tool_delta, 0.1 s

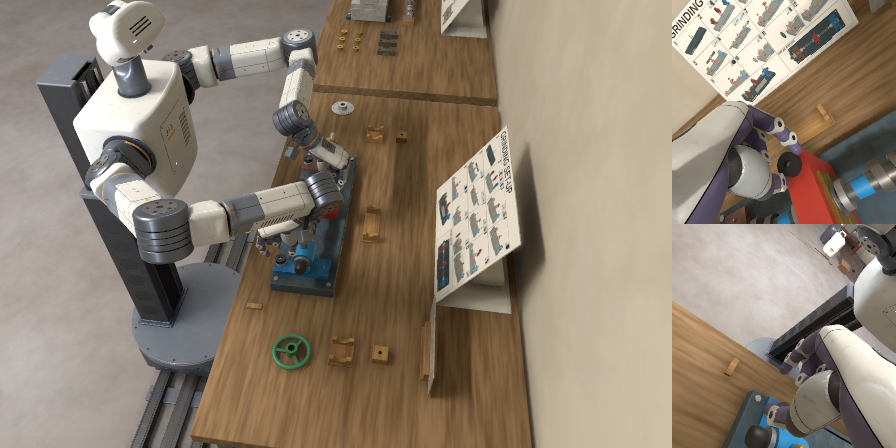R -135 963 790, 0 100 0, -99 0 15, 22, tips 15 21 124, 15 72 125, 6 44 74, -10 40 66, -21 39 60. L -9 992 1054, 0 100 0, -99 0 14, 3, tips -1 -33 124, 30 -58 125, 6 -44 69, -10 -42 62, -21 -41 56. Base. Camera 1145, 0 74 68, 100 0 0

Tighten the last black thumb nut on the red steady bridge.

R500500500500500500499t500500500i500500500m500500500r500500499l501500499 L499500500500500500505t500504500i500495500m500500499r500500500l500500500
